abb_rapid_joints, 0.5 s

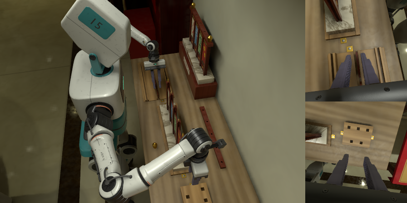R joints 128 75 -107 96 -78 109 18, 402 -449 1096, 0 0 -100, 6 -100 0, 40. L joints 101 87 -125 123 -79 54 -60, 323 280 854, 3 -44 -90, -100 -6 0, 25. Torso joints 375. Base. Camera 261 -856 2029, 1 65 -76, 99 -9 -6
T_ROB_R: MoveAbsJ [127.6,75.1,-106.6,96.0,-78.1,108.6,18.0], vmax, fine, tool0;
T_ROB_R: g_MoveTo 39.7;
T_ROB_L: MoveAbsJ [101.1,87.2,-125.0,123.0,-79.2,54.3,-59.9], vmax, fine, tool0;
T_ROB_L: g_MoveTo 24.9;
Set_torso [375.1];
Set_base [0.0,0.0,0.0];

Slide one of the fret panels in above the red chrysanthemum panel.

T_ROB_L: MoveAbsJ [100.1,87.1,-125.4,122.5,-79.8,53.1,-60.4], vmax, fine, tool0;
Set_base [-0.1,0.0,0.0];
